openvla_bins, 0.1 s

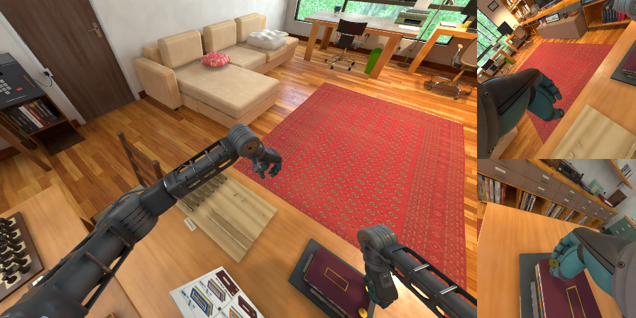R 442 433 603, 1 65 76, 25 73 -63, 15, tips 15 33 123, 23 64 125, 7 63 124, -10 43 55. L 108 57 668, -3 67 74, -90 30 -31, 20, tips 15 -29 125, 24 -64 126, 6 -65 125, -10 -41 66. Base. Camera 819, 0 -66 -75

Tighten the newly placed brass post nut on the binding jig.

128 128 128 129 154 158 5 128 126 129 128 128 128 128 129 128 128 128 128 128 128 128 128 128 128 54 128 128 128 128 128 128 128 128 128 128 128 128 128 128 128
